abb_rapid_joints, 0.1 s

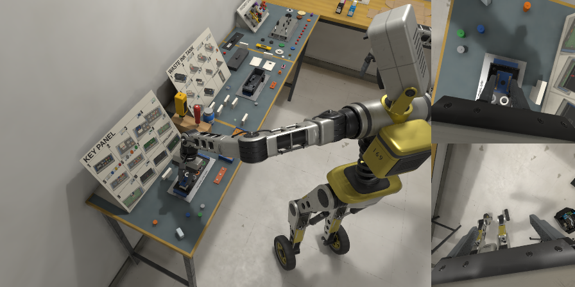R joints 114 54 -93 118 -69 98 -114, 360 -200 1133, 0 0 -100, 0 -100 0, 110. L joints 56 102 -91 73 87 -67 114, 160 723 904, -25 23 -94, 67 75 0, 31. Torso joints 461. Base. Camera -487 790 1960, 59 -18 -78, -27 -96 2
T_ROB_R: MoveAbsJ [114.4,53.9,-92.6,118.2,-69.1,98.1,-114.5], vmax, fine, tool0;
T_ROB_R: g_MoveTo 110.0;
T_ROB_L: MoveAbsJ [56.3,102.0,-91.0,72.9,87.3,-66.7,113.7], vmax, fine, tool0;
T_ROB_L: g_MoveTo 31.2;
Set_torso [461.1];
Set_base [0.0,0.0,0.0];

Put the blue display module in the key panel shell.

T_ROB_L: MoveAbsJ [55.8,101.2,-92.1,72.2,87.8,-65.1,113.9], vmax, fine, tool0;
T_ROB_L: g_MoveTo 25.2;
